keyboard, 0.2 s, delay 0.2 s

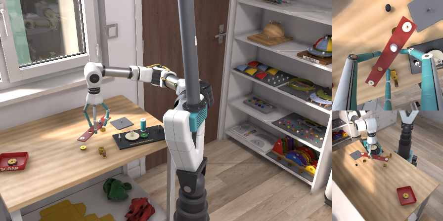R -354 995 1612, -4 100 1, 92 4 -39, 68, tips 0 -29 201, 39 25 199, -39 25 200. Base. Camera 1854, 0 49 87, 100 -1 0

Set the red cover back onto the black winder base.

> d39 r9 w2 e7 x15
